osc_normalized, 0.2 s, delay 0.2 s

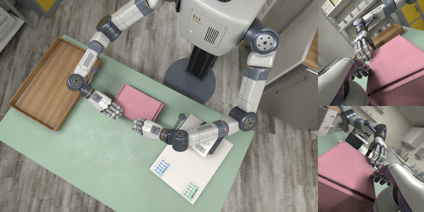R 593 -189 74, -2 42 -91, 4 91 42, 83, tips 15 -3 125, 21 96 126, 4 95 126, -13 96 122, -27 95 107. L 578 -12 74, 6 -41 -91, -19 89 -42, 82, tips 15 1 124, 21 -96 125, 5 -94 125, -12 -96 121, -28 -96 106. Base. Camera 650 124 1055, -19 -13 -97, -56 83 -1

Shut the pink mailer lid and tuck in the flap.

[0.000, 0.000, 0.000, 0.000, 0.000, 0.000, -0.71, 0.000, 0.000, 0.000, 0.000, 0.000, 0.000, 0.000, 0.000, 0.000, 0.000, 0.000, 0.000, 0.000, 0.000, 0.000, -0.001, 0.001, -0.002, 0.000, 0.000, 0.000, -0.71, 0.000, 0.000, 0.000, 0.000, 0.000, 0.000, 0.000, 0.000, 0.000, 0.000, 0.000, 0.000, 0.000, 0.000, 0.000, 0.000, 0.000, 0.000]
